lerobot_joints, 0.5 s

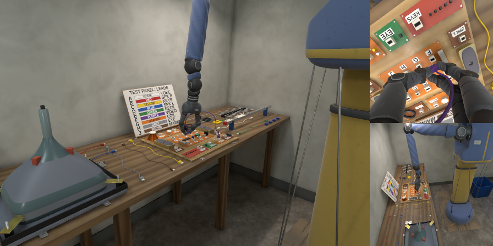R joints 22 99 -97 111 -13 -20 116, 170 -767 810, 4 -13 -99, 91 -41 9, 0, tips 0 -8 174, 15 20 179, -15 1 174. Torso joints 921. Base. Camera 960 195 1232, -59 -75 -29, -78 62 0
{"j1.pos": 22.1, "j2.pos": 99.2, "j3.pos": -97.3, "j4.pos": 110.9, "j5.pos": -13.1, "j6.pos": -19.7, "j7.pos": 115.8, "grip.pos": 0, "thumb_x.pos": 0.0, "thumb_y.pos": -8.4, "thumb_z.pos": 173.7, "index_x.pos": 15.2, "index_y.pos": 19.8, "index_z.pos": 178.5, "middle_x.pos": -15.2, "middle_y.pos": 0.6, "middle_z.pos": 173.9, "t1.pos": 921.3, "forward.pos": 0.0, "left.pos": 0.0, "turn_left.pos": 0.0}

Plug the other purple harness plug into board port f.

{"j1.pos": 19.4, "j2.pos": 96.8, "j3.pos": -102.4, "j4.pos": 108.4, "j5.pos": 3.5, "j6.pos": -18.5, "j7.pos": 109.9, "grip.pos": 0, "thumb_x.pos": 0.0, "thumb_y.pos": 12.4, "thumb_z.pos": 162.3, "index_x.pos": 15.2, "index_y.pos": -5.2, "index_z.pos": 168.4, "middle_x.pos": -15.2, "middle_y.pos": -9.7, "middle_z.pos": 168.7, "t1.pos": 921.4, "forward.pos": 0.0, "left.pos": 0.0, "turn_left.pos": 0.0}
